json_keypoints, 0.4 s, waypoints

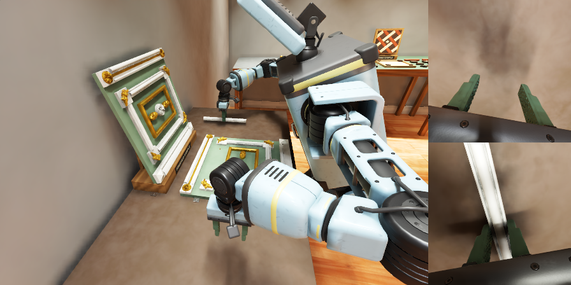R 463 -379 31, 0 0 -100, 0 100 0, 25. L 298 452 98, 0 0 -100, 100 -1 0, 63. Base. Camera 244 794 623, 21 -81 -54, -98 -22 -5
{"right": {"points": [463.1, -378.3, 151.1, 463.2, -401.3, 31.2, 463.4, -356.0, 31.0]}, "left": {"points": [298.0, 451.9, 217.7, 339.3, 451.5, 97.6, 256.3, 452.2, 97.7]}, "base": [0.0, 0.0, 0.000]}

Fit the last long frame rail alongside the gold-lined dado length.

{"right": {"points": [462.5, -351.4, 195.8, 460.0, -369.1, 75.8, 463.6, -334.3, 75.7]}, "left": {"points": [297.9, 451.7, 217.8, 339.6, 452.0, 97.9, 256.6, 451.5, 97.7]}, "base": [0.3, -0.3, 0.000]}
